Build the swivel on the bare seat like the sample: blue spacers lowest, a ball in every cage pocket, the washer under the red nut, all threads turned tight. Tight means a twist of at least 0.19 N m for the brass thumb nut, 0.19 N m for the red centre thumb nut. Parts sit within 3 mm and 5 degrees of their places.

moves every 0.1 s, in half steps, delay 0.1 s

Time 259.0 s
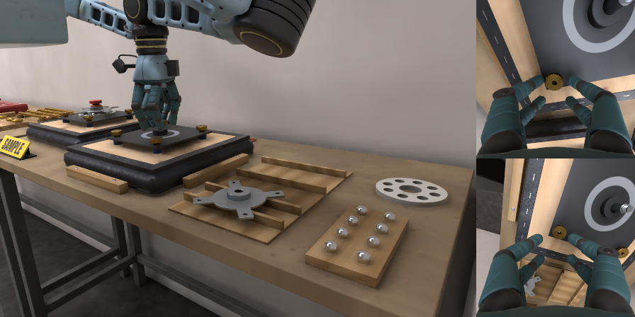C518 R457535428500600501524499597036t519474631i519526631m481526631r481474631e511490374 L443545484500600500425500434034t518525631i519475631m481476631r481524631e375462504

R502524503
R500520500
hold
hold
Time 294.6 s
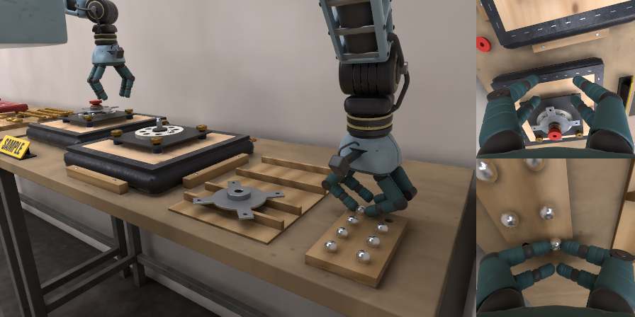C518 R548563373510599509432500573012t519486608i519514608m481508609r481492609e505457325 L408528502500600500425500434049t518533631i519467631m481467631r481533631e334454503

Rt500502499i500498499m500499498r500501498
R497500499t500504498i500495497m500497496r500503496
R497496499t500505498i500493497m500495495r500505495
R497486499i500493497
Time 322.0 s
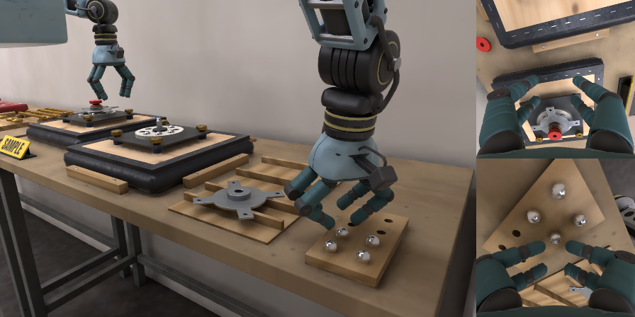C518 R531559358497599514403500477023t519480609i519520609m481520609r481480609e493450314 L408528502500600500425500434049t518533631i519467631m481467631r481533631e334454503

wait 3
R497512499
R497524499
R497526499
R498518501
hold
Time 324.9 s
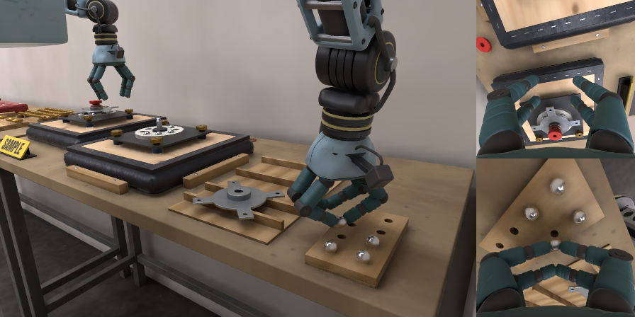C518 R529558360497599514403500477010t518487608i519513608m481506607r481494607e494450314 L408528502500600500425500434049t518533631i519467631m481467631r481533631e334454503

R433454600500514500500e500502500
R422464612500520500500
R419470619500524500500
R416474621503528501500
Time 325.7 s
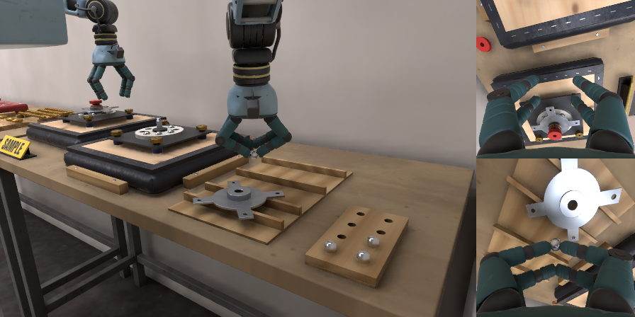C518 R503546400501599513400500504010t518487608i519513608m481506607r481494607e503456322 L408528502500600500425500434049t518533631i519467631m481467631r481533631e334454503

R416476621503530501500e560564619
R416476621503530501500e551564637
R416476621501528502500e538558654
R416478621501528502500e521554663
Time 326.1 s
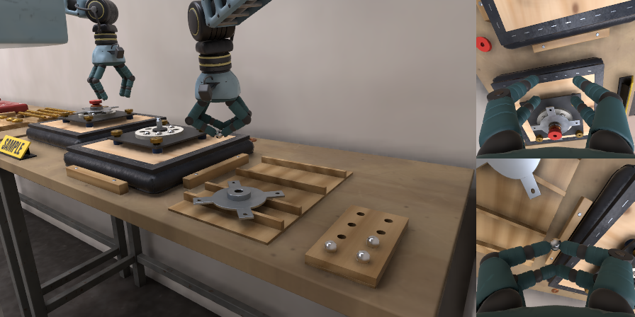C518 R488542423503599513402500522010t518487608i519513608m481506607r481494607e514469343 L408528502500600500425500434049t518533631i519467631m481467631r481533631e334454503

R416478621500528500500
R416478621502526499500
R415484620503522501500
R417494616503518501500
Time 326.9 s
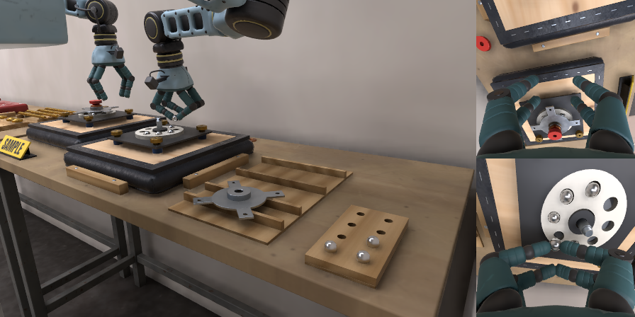C518 R462543462507599512411501545010t518487608i519513608m481506607r481494607e508483395 L408528503500600500425500434049t518533631i519467631m481467631r481533631e334454503

R499528498
hold
R501504497
hold
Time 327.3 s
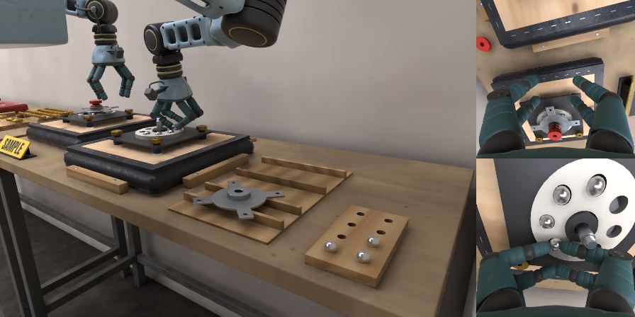C518 R461548462507599513411500545010t518487608i519513608m481506607r481494607e506486396 L408528502500600500425500434049t518533631i519467631m481467631r481533631e333454503

hold
R502500499t500503499i500495498m500496498r500504498
R504500499t500501499i500498499m500499499r500501499
Rt500499500i500501500m500501500r500499500
R504500499t500497500i500503500m500503500r500497500
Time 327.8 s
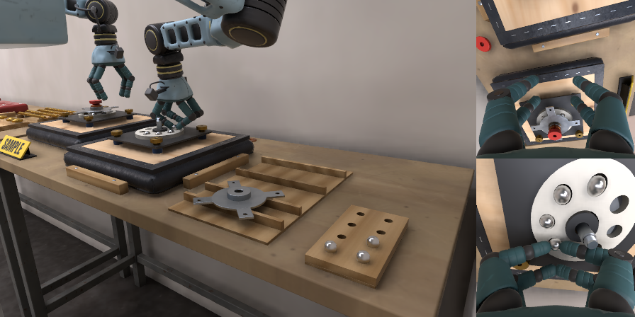C518 R461548462506599513411500545010t518487608i519513608m481506608r481494608e506486396 L408528502500600500425500434049t518533631i519467631m481467631r481533631e333454503

Rt500495500i500505500m500505500r500495500
R502498499t500492501i500508501m500511501r500489501
R501480497t500492501i500509501m500511501r500490501
R503460491t500493501i500508501r500492501
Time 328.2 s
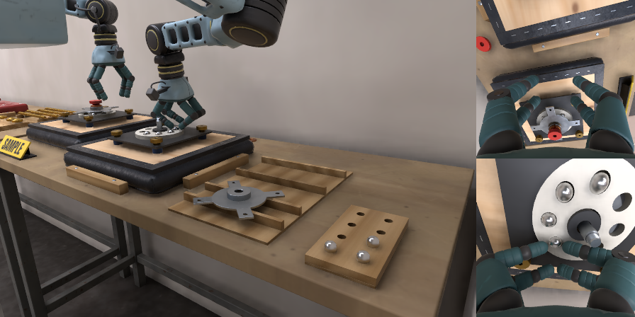C518 R462548463507599513411500545019t518482608i519517608m481511608r481489608e506486396 L408528502500600500425500434049t518533631i519467631m481467631r481533631e334454503

R519440467t500500501i500501501e527470472
R540432438t500503500i500498500e541462440
R562450406t500504500r500499500e550462400
R577474386i500498500e546462370
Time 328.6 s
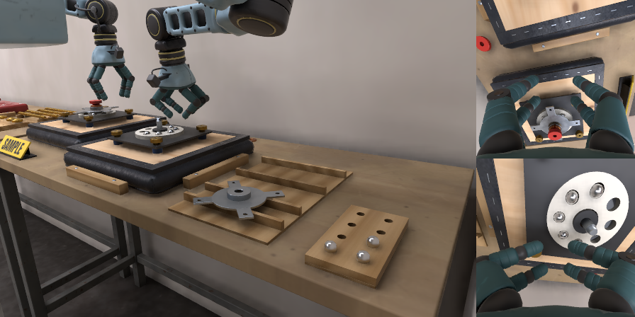C518 R465538458507599513411500545028t518478609i519522609m481519609r481481609e510482391 L408528503500600500425500434049t518533631i519467631m481467631r481533631e333454503

R583498374498500501500
R584510371
R584516371
R582518373
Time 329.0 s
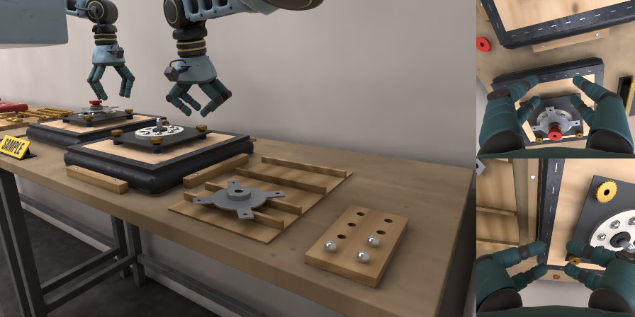C518 R480536437506599514410499545024t518480609i519520609m481519609r481481609e517475365 L408528502500600500425500434049t518533631i519467631m481467631r481533631e333454502

R582518373
R582518373
R582518373
R582518373
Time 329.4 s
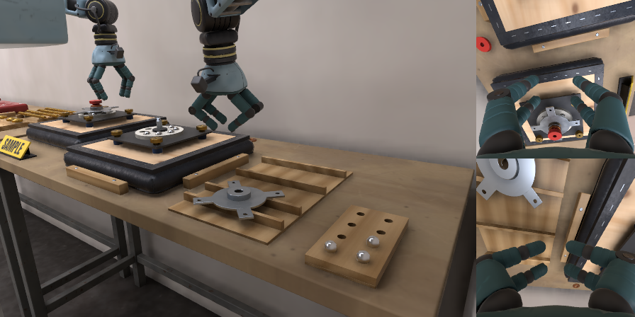C518 R495539414506599514410499544024t518480609i519520609m481519609r481481609e511464335 L408528502500600500425500434049t518533631i519467631m481467631r481533631e334454503

R582518373
R582518373e425442428
R582516373e431452443
R580516374e442462458
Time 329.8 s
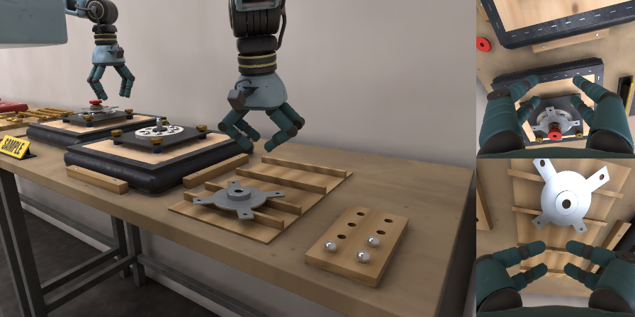C518 R510543391506599513410499544024t518480609i519520609m481519609r481481609e497451317 L408528502500600500425500434049t518533631i519467631m481467631r481533631e334454503

R580518374e453470471
R582520375e469480483
R584524379e479492488
R582530387
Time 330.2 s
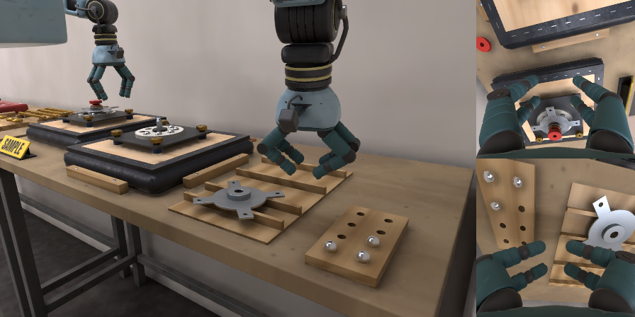C518 R525547368505599514411499545024t518480609i519520609m481519609r481481609e488445311 L408528502500600500425500434049t518533631i519467631m481467631r481533631e334454503

R574542414
R563552447
R541550482
R522540507
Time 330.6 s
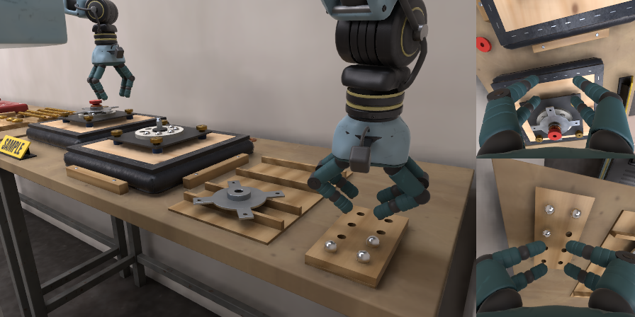C518 R540554351505599514411499545024t518480609i519520609m481519609r481481609e490448312 L408528502500600500425500434049t518533631i519467631m481467631r481533631e334454503

R506524513
hold
hold
hold
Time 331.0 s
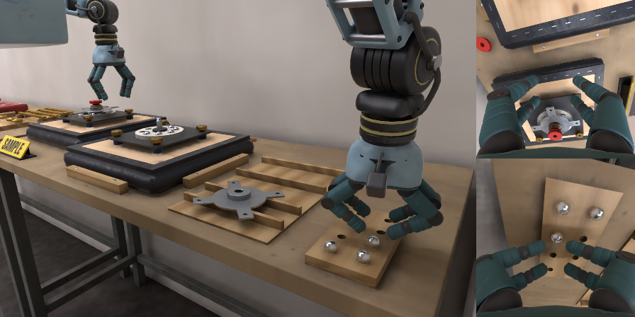C518 R543560352506599513411499545024t518480609i519520609m481519609r481481609e494451314 L408528502500600500425500434049t518533631i519467631m481467631r481533631e334454503

hold
hold
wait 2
R496510501
R494522499499502498500
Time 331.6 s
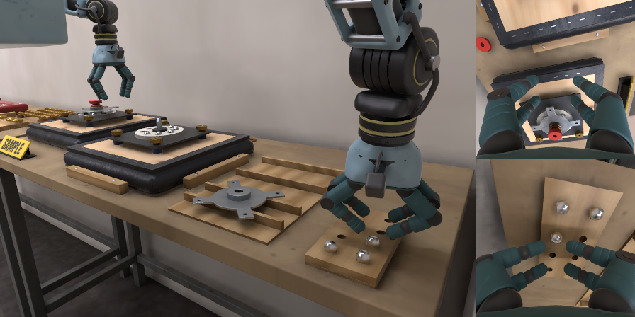C518 R543560352506599513411500545024t518480609i519520609m481519609r481481609e494451314 L408528502500600500425500434049t518533631i519467631m481467631r481533631e334454503

R496524501
R497516499
hold
hold
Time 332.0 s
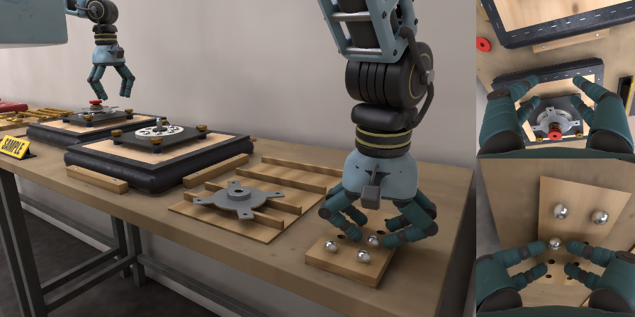C518 R542563352507599512411500545023t518481609i519520608m481519609r481481609e496452316 L408528502500600500425500434049t518533631i519467631m481467631r481533631e334454503

Ri500500501
Rt500500501
hold
Rt500504501i500496501m500495500r500505500
R497504499501498502500
Rt500505500i500496501r500505500
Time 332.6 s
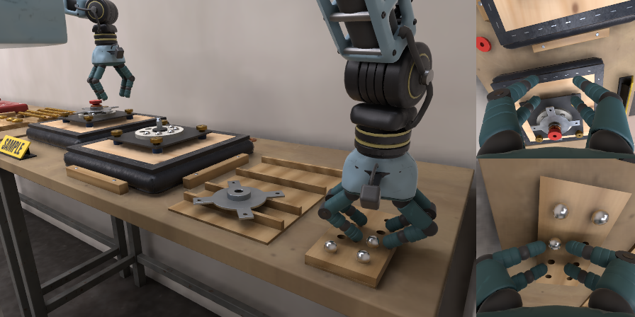C518 R542563352507599512411501545022t518481609i519519608m481519609r481481609e496452316 L408528502500600500425500434049t518533631i519467631m481467631r481533631e334454503

Rt500505500i500496500m500495500r500505500
Rt500502501i500496501m500495500r500505500
R499504498t500499501i500496501m500495500r500505500
R497504499i500501501m500495500r500505500
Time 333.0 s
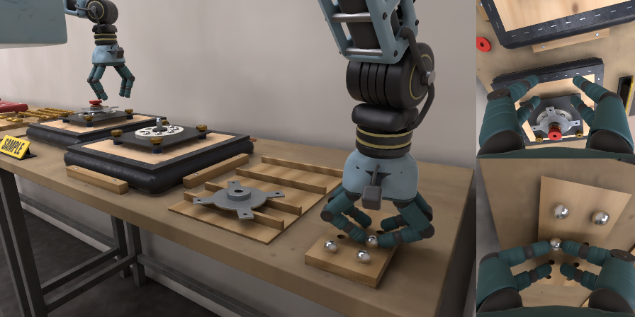C518 R542563352506599512411500545012t518486608i519515608m481513609r481487609e496453316 L408528502500600500425500434049t518533631i519467631m481467631r481533631e334454503

Rm500495500r500505500
Rm500495500r500505500
Ri500500501m500499500r500501500
Rt500501500i500497499m500499498r500502498
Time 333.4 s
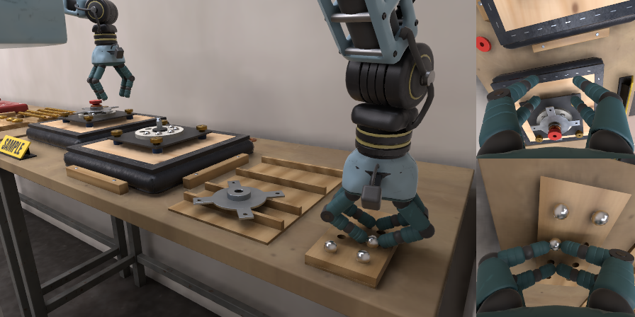C518 R542563352506599512411500545012t518486608i519514608m481507609r481493609e496453316 L408528502500600500425500434049t518533631i519467631m481467631r481533631e334454503

Rt500503499i500494498m500496496r500504496
Rt500504498i500493497m500494495r500506495
R499498498m500495496r500505496
R497490499502502499500t500504498
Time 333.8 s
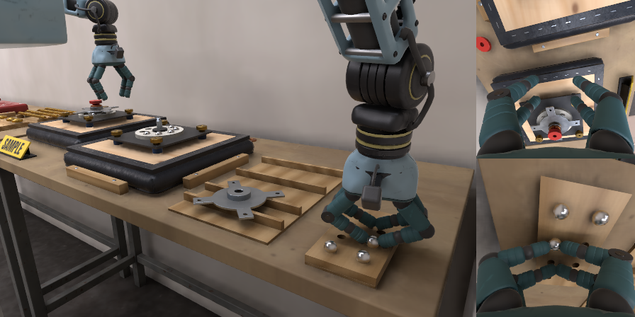C518 R542563352506599512411500545010t518486608i519513608m481506608r481494608e496453316 L408528502500600500425500434049t518533631i519467631m481467631r481533631e334454503

R494474502502500499500m500495497
R485458513r500505497
R463446538500494500500
R439444567500488500500
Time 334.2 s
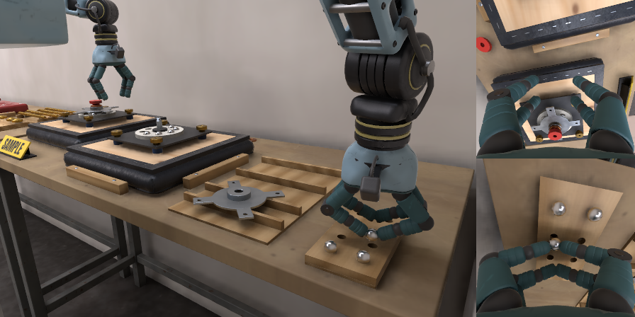C518 R541560353506599513411500545010t518486608i519512608m481506607r481494607e494451314 L408528502500600500425500434049t518533631i519467631m481467631r481533631e334454503

R419450590500478500500e483486490
R409460604500472500500
R405466612500464500500
R404472615501460502500
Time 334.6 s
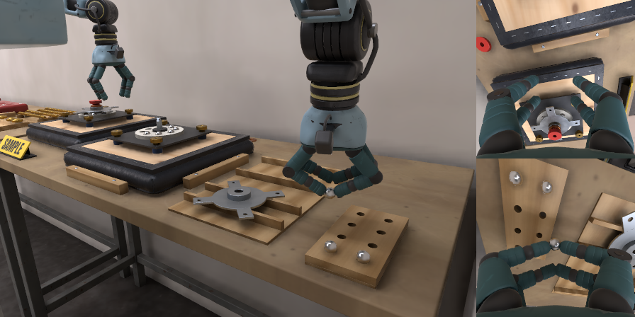C518 R529551367505599513406500534010t518486608i519513608m481506608r481494608e491447313 L408528502500600500425500434049t518533631i519467631m481467631r481533631e334455503

R404474615501458502500
R404474615501460502500i500493496
R404474615503462501500
R402476614503462501500
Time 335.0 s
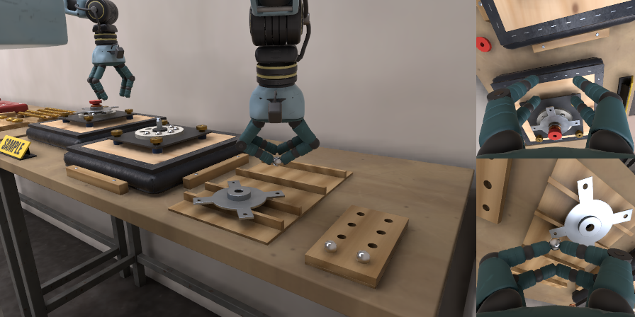C518 R512546388502599513400500510010t518486608i519512608m481506608r481494608e497451317 L408528502500600500425500434049t518533631i519467631m481467631r481533631e334454503

R399476611503462501500
R397476608500464500500
R395476605500464500500e560568614
R391476602501464502500
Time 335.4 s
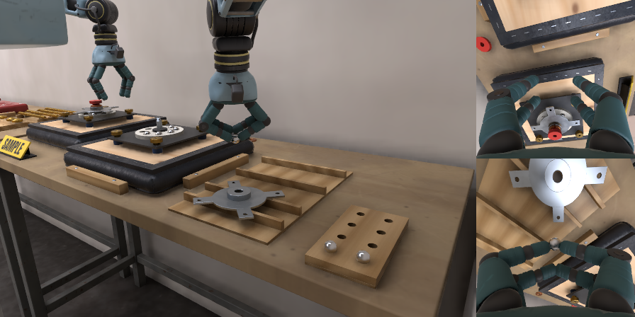C518 R494541409499599514401500486010t518486608i519512608m481506608r481494608e509462331 L408528502500600500425500434049t518533631i519467631m481467631r481533631e334454503

R389476599503462501500
R385476594501462502500
R382476594500462500500
R381474592500460500500
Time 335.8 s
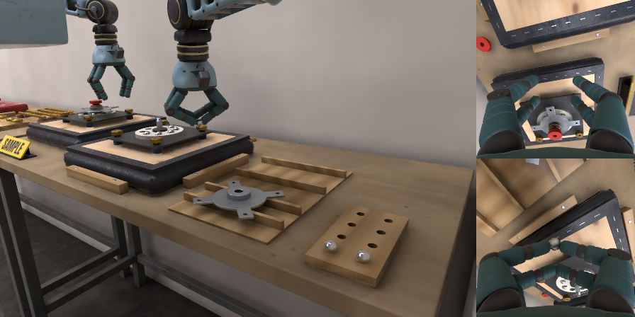C518 R474537428495599513407500463010t518486608i519512608m481506608r481494608e516474356 L408528502500600500425500434049t518533631i519467631m481467631r481533631e334454503

R381476592503460501500e473524665
R383480591503462501500e457516656
R386498591501468502500
R394520586501474502500
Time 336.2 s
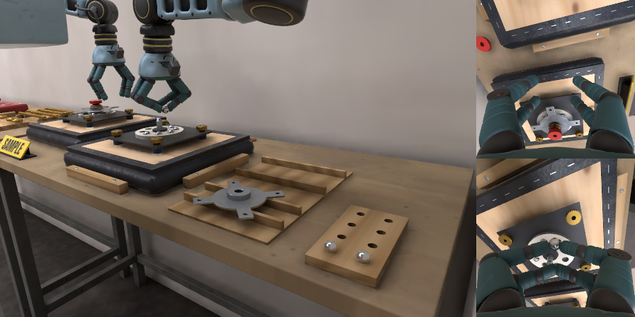C518 R450533447493599511420501439010t518486608i519512608m481506608r481494608e509480394 L408528502500600500425500434049t518533631i519467631m481467631r481533631e334454503

R421550562501484502500
R453572537504492502500
R480572514504496502500
R494556502
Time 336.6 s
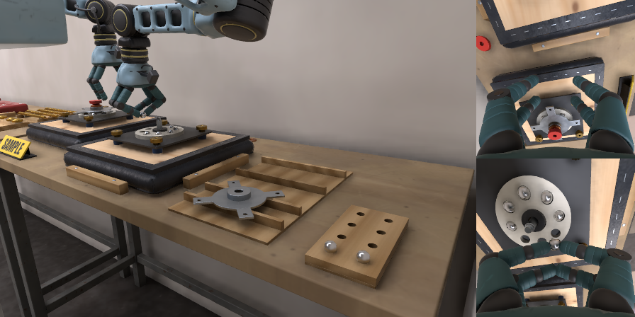C518 R436542458491599510427500432010t518486608i519512608m481506608r481494608e500486405 L408528503500600500425500434049t518533631i519467631m481467631r481533631e334454503

R501532497
hold
hold
hold
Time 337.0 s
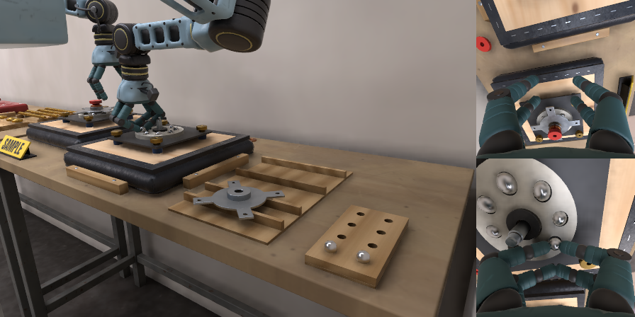C518 R436548459490599511427500431009t518486608i519512608m481506608r481494608e500488404 L408528502500600500425500434049t518533631i519467631m481467631r481533631e333454503

hold
Rt500503499i500495497m500496497r500504497
Rt500501500i500498499m500499499r500501499
Rt500499500i500501500m500501500r500499500
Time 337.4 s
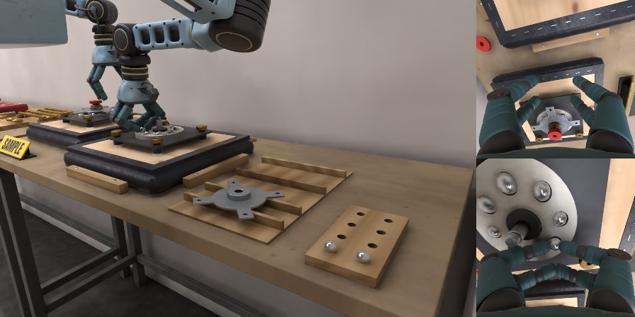C518 R436548459490599511427500432009t518486608i519512608m481506608r481494608e500488404 L408528502500600500425500434049t518533631i519467631m481467631r481533631e333454503

R502498499t500497500i500503500m500503500r500497500
R503482498t500495500i500505500m500505500r500495500
R507462493t500492500i500508500m500511500r500488500
R522440475500502500500t500495501i500506501m500511501r500489501
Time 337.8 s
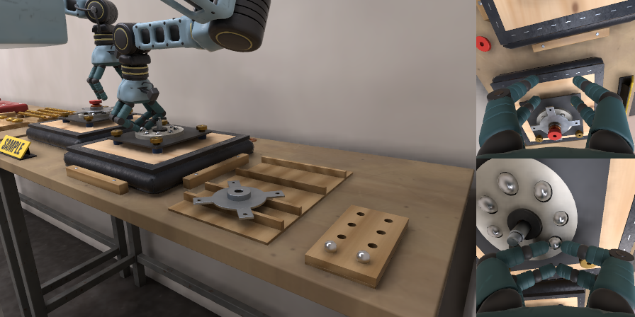C518 R436547459491599511427500432015t518484608i519515608m481509608r481492608e500487404 L408528503500600500425500434049t518533631i519467631m481467631r481533631e334454503

R544430455500504500500t500499501i500503501
R573448430500510500500
R596474414498514501500
R608498406498516501500
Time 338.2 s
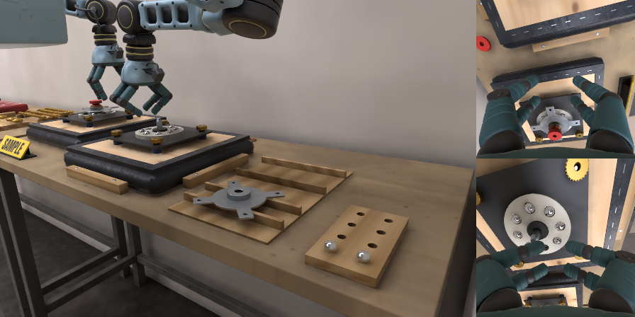C518 R443536452491599511425501434024t518480609i519520609m481519609r481481609e507482397 L408528503500600500425500434049t518533631i519467631m481467631r481533631e333454503

R612508405497516499500
R614514404499518498500
R614516404499518498500
R609516400499516498500
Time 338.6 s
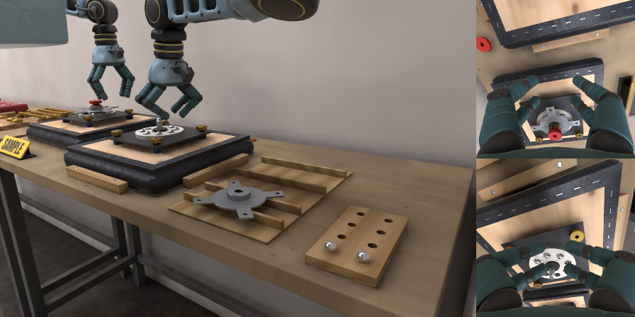C518 R463537435491599512419500442023t518480609i519520609m481519609r481481609e516477369 L408528502500600500425500434049t518533631i519467631m481467631r481533631e333454502

R606514397497514499500
R600514392497514499500
R596514390499514498500
R588514385499514498500
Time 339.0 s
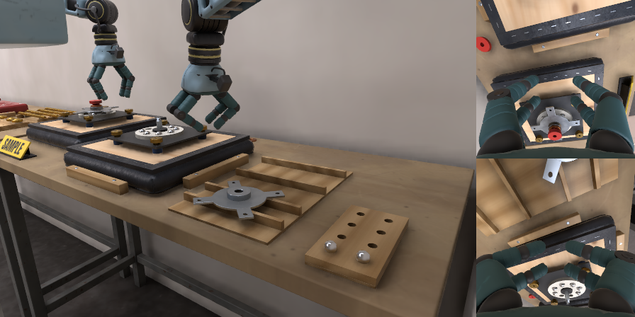C518 R483539417492599513413500450023t518480609i519520609m481519609r481481609e513467340 L408528502500600500425500434049t518533631i519467631m481467631r481533631e333454503

R582512380499514498500
R576512374499516498500e419434408
R569512372499516498500e416440422
R564514371499516498500e418446435
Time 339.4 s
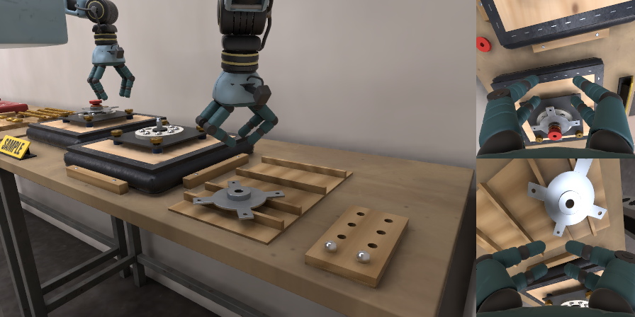C518 R499542396494599513409500458023t518480609i519520609m481519609r481481609e500453320 L408528502500600500425500434049t518533631i519467631m481467631r481533631e334454503

R561514367497516499500e426452454
R559516367497518499500e434460465
R560518369497518499500e445470473
R562522372500516500500e460484481
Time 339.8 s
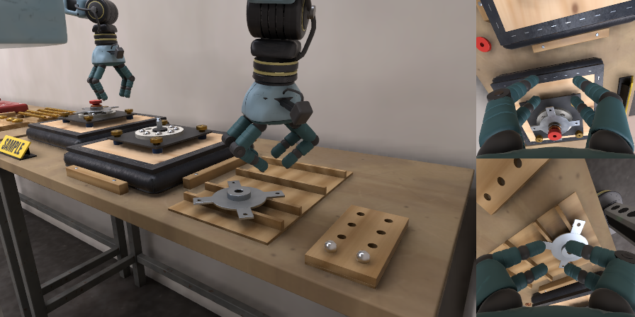C518 R511545372495599514405500468023t518480609i519520609m481519609r481481609e486444310 L408528502500600500425500434049t518533631i519467631m481467631r481533631e334454503

R563530381500514500500e480500489
R554544414
R541556450499504498500
R521554485
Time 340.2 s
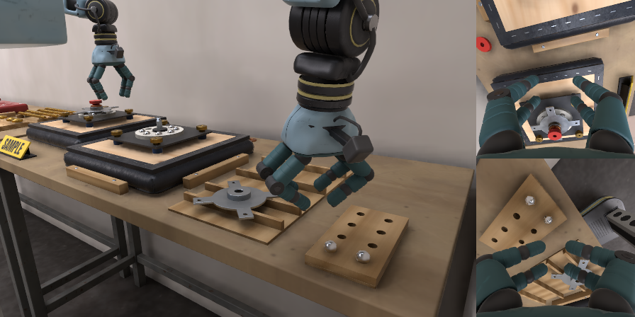C518 R522551351496599515403500477023t518480609i519520609m481519609r481481609e481444307 L408528502500600500425500434049t518533631i519467631m481467631r481533631e334454503

R506540505
R496522512
hold
hold
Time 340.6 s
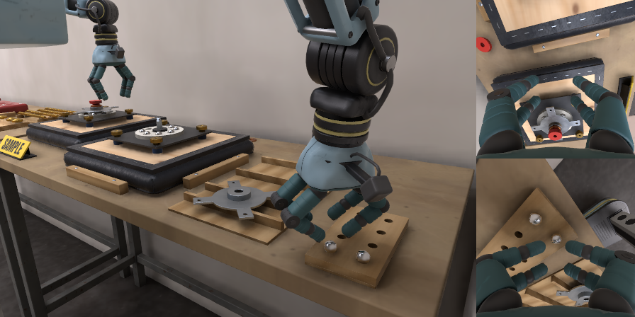C518 R525559349496599514403500477023t518480609i519520609m481519609r481481609e487447310 L408528502500600500425500434049t518533631i519467631m481467631r481533631e334454503

hold
hold
hold
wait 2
R497512499497500499500
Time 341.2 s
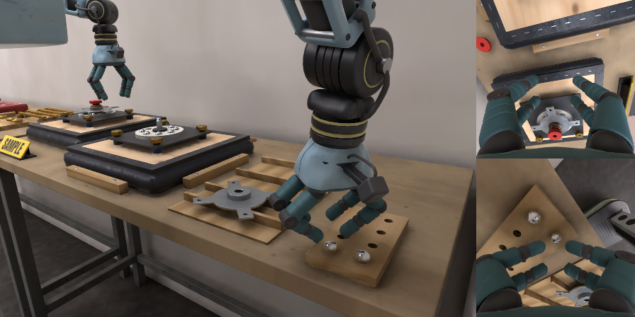C518 R525559350497599514403500477023t518480609i519520609m481519609r481481609e487447310 L408528502500600500425500434049t518533631i519467631m481467631r481533631e334454503

R498526501
R498528501
R498518501
R497508499
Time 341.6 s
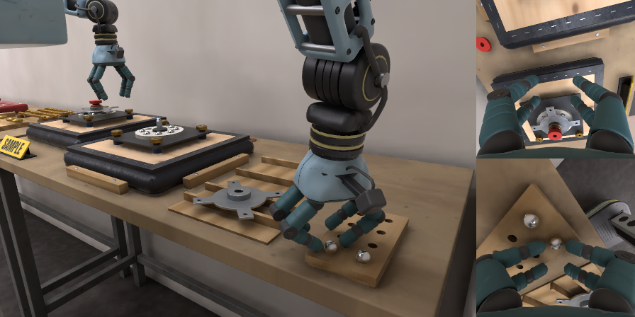C518 R525563350497599513403500477023t518480609i519520609m481519609r481481609e490449311 L408528502500600500425500434049t518533631i519467631m481467631r481533631e334454503

hold
hold
hold
R497504499503500501500t500504501i500496501m500495500r500505500
hold
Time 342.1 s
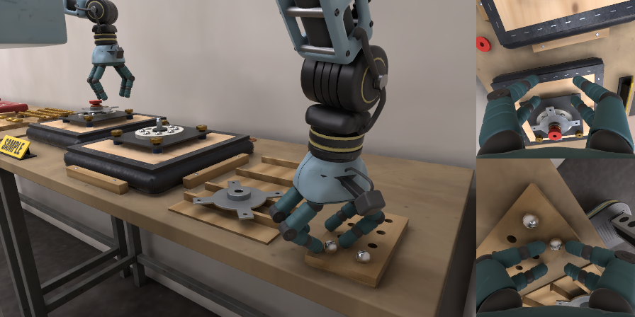C518 R525563350497599512403500477022t518480609i519519608m481519609r481481609e490449312 L408528502500600500425500434049t518533631i519467631m481467631r481533631e334454503

Rt500504501i500496501
R499504498t500504501i500496501m500495500r500505500
Rt500504500i500496501m500495500r500505500
R499506498t500504500i500501501m500495500r500505500
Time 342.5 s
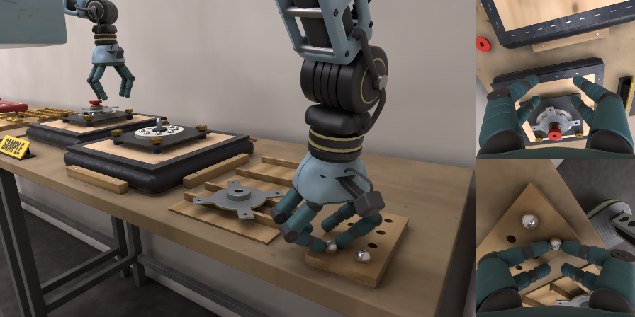C518 R525563350497599513403500477013t518485609i519515608m481514609r481486609e490449311 L408528502500600500425500434049t518533631i519467631m481467631r481533631e334454503

Rt500499500m500495500r500505500
Rm500495500r500505500
Rm500495500r500505500
Rm500497500r500502500
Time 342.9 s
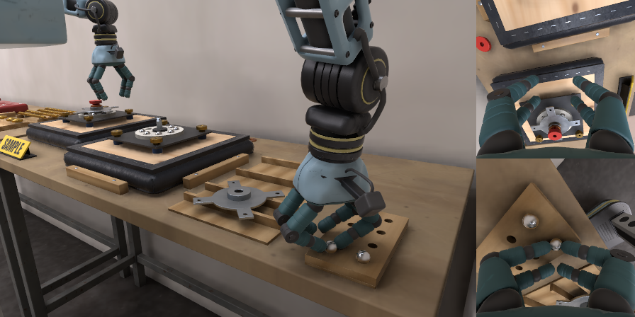C518 R525563350497599513403500477012t518487608i519514607m481509609r481492609e490449312 L408528502500600500425500434049t518533631i519467631m481467631r481533631e334454503

Rt501501500i500499500m500499498r500501498
R499502498t501503499i500496499m500497496r500504496
R499498498503502501500t500504499i500494498m500495495r500506495
R497490499r500505496
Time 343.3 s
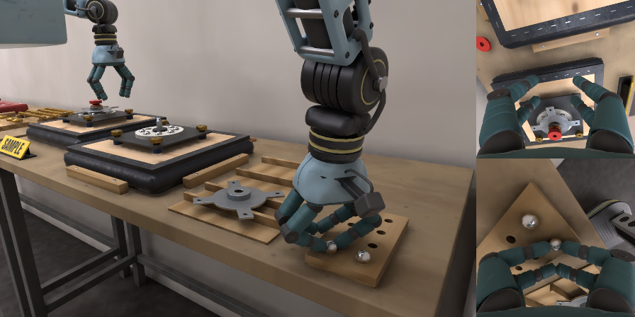C518 R525563350497599513403500477011t519487607i519514607m481507608r481493608e490449312 L408528502500600500425500434049t518533631i519467631m481467631r481533631e334454503

R495474503i500494497m500495497
R489458512t500504498r500505497
R472448541
R455446572e487484495
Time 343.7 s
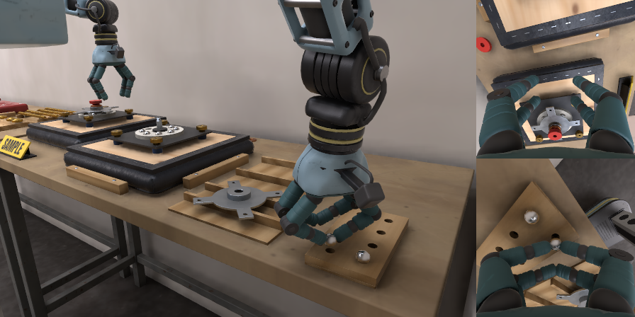C518 R524560351497599514402500478010t518487608i519513608m481506607r481494607e488447310 L408528502500600500425500434049t518533631i519467631m481467631r481533631e334454503

R440450600e497496499
R433458614
R432466623
R432470627
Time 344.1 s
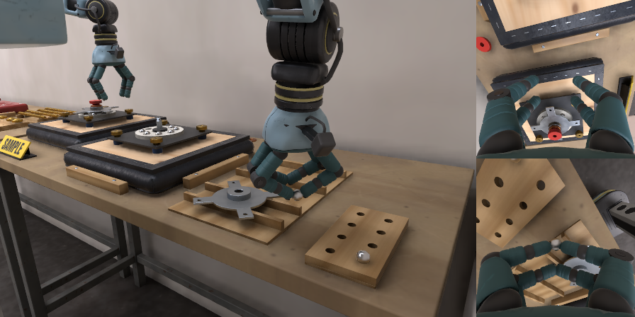C518 R515551367497599514402500478010t518487608i519513608m481506608r481495608e487446310 L408528502500600500425500434049t518533631i519467631m481467631r481533631e334454503

R432472627
R431474626
R427476623
R425476623
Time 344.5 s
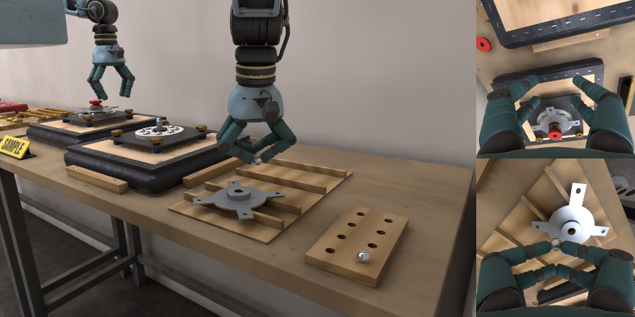C518 R501545393497599513403500478010t518487608i519513608m481506608r481495608e501455320 L408528502500600500425500434049t518533631i519467631m481467631r481533631e334454503

R421476621
R417474619
R412474615e557560635
R408474613e545552649
